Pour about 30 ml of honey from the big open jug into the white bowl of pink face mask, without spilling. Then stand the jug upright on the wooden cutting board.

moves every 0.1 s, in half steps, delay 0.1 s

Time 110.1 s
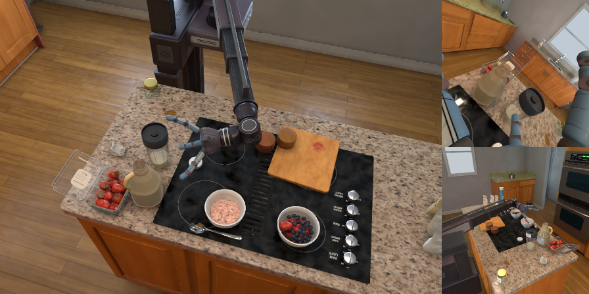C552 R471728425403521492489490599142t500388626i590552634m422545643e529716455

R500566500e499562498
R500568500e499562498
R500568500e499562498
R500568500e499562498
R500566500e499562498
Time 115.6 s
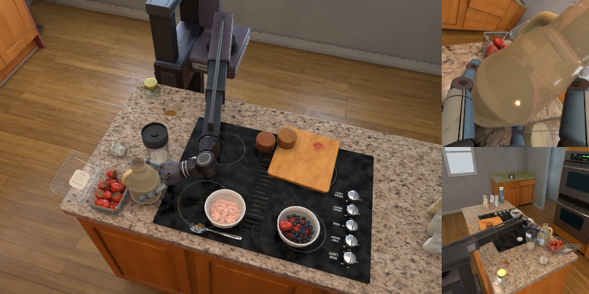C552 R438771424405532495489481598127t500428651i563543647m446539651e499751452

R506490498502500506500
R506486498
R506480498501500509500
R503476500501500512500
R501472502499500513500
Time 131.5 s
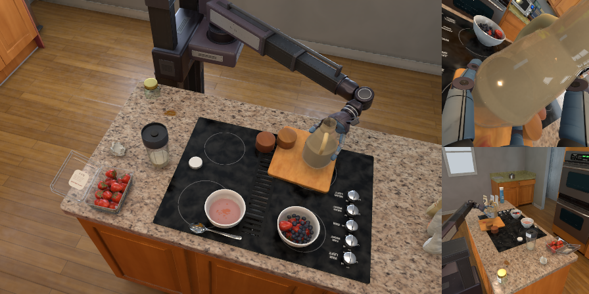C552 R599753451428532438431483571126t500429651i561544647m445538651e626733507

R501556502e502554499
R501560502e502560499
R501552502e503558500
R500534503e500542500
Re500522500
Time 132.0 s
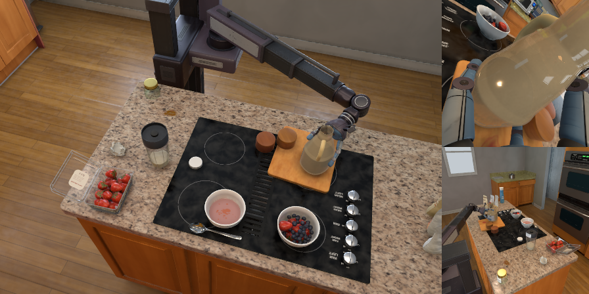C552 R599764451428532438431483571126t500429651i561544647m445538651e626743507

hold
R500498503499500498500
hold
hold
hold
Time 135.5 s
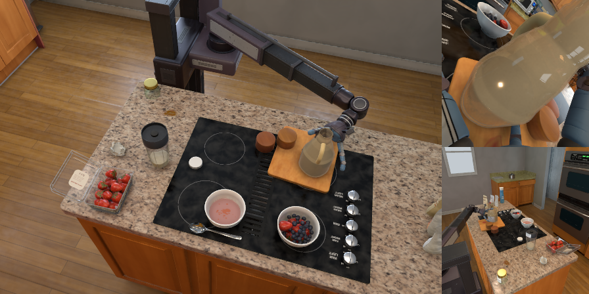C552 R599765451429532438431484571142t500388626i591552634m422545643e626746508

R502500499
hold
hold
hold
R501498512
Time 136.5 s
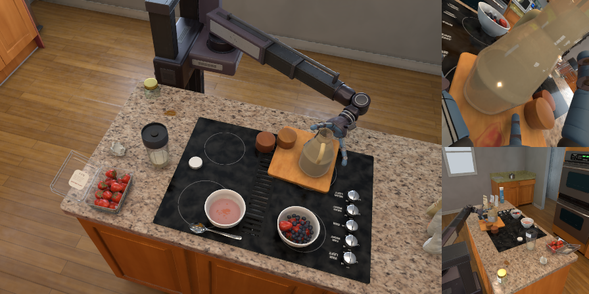C552 R606763460428528437432483571142t500388626i590552634m422545643e631746515

R574464565488500514500
R569462559488500514500
R555466546489500513500
R540474535491500509500
R522484521495500506500
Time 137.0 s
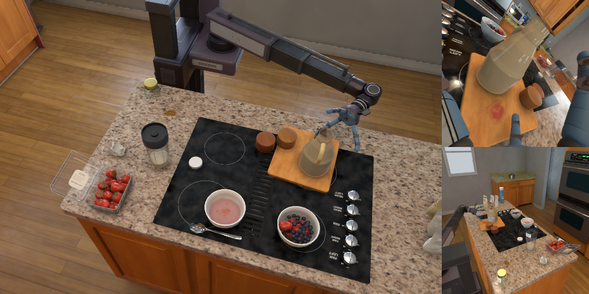C552 R617756470426518435433483572142t500388626i590552634m422545643e643746525

hold
hold
hold
hold
hold
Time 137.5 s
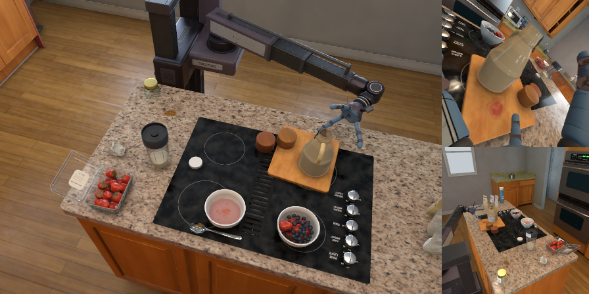C552 R618756471426516435433483572142t500388626i590552634m422545643e644746526

hold
hold
hold
hold
hold
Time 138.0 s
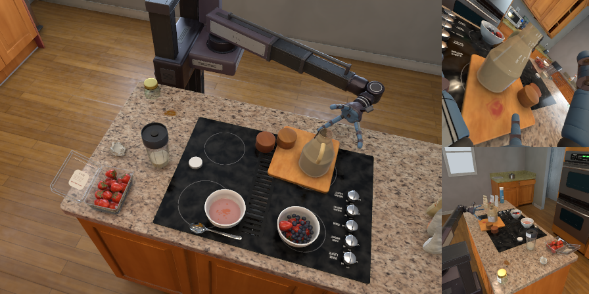C552 R618756471426516435433483572142t500388626i590552634m422545643e644746526

hold
hold
hold
hold
hold
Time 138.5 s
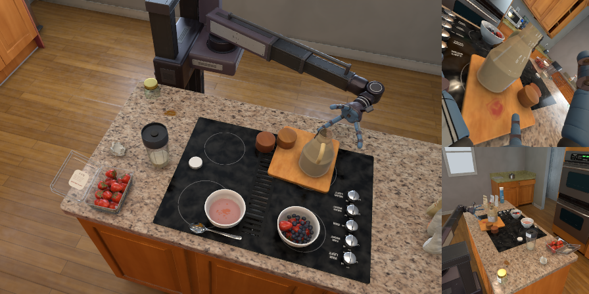C552 R618756471426516435433483572142t500388626i590552634m422545643e644746526

hold
hold
hold
hold
hold
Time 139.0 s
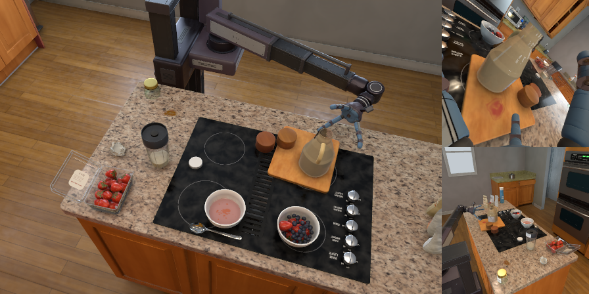C552 R618756471426516435433483572142t500388626i590552634m422545643e644746526

done
